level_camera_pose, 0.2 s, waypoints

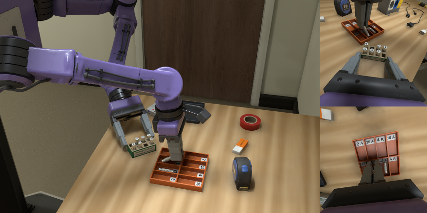R 36 644 749, 14 99 -4, -25 0 -97, 9. L -73 664 841, 37 54 -75, -90 0 -44, 72. Camera 1486, -1 55 83, 100 1 0
R509661437514599496475500403009 L482666460537554425410500456072

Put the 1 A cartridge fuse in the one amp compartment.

R510663437514599496475500403019 L482666460537555425410500456062
